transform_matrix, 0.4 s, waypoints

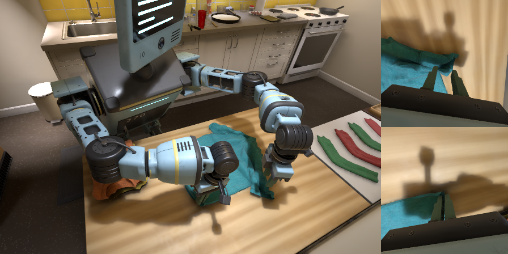R 570 -26 30, -4 -27 -96, -13 -95 27, 4. L 662 196 82, -1 0 -100, 76 -65 -1, 33. Base. Camera 782 -251 648, -58 45 -68, 58 81 4
right matrix: 0.990 -0.134 -0.042 0.570 -0.141 -0.954 -0.266 -0.026 -0.004 0.270 -0.963 0.030; gripper: 0.004
left matrix: 0.650 0.760 -0.008 0.662 0.760 -0.650 -0.002 0.196 -0.007 -0.005 -1.000 0.082; gripper: 0.033
base: 0.000 0.000 0.000

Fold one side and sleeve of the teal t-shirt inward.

right matrix: 0.990 -0.134 -0.042 0.570 -0.141 -0.954 -0.266 -0.026 -0.005 0.270 -0.963 0.029; gripper: 0.006
left matrix: 0.632 0.775 -0.001 0.667 0.775 -0.632 0.004 0.200 0.003 -0.003 -1.000 0.058
base: 0.000 0.000 -0.001
